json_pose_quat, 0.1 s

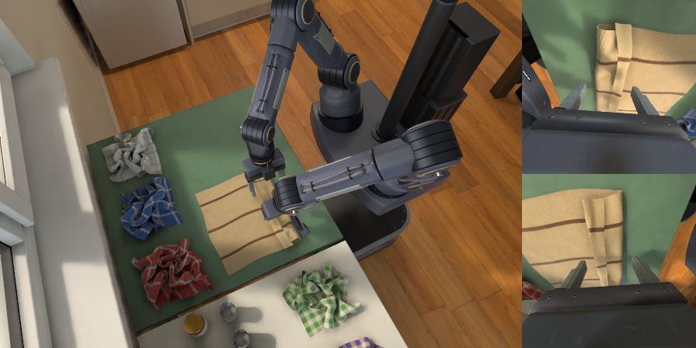R 441 37 868, 1 24 -97, -100 4 0, 85. L 444 122 867, -1 -24 -97, 100 -4 0, 84. Base. Camera 651 490 1867, -19 -44 -88, -90 44 -3
{"right": {"position": [0.441, 0.037, 0.868], "rotation": [0.089, -0.689, 0.715, 0.083], "gripper": 0.085}, "left": {"position": [0.444, 0.122, 0.867], "rotation": [0.083, 0.714, 0.690, -0.089], "gripper": 0.084}, "base": [0.000, 0.000, 0.000]}

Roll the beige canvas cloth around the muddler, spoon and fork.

{"right": {"position": [0.429, 0.038, 0.862], "gripper": 0.081}, "left": {"position": [0.431, 0.123, 0.861], "gripper": 0.080}}
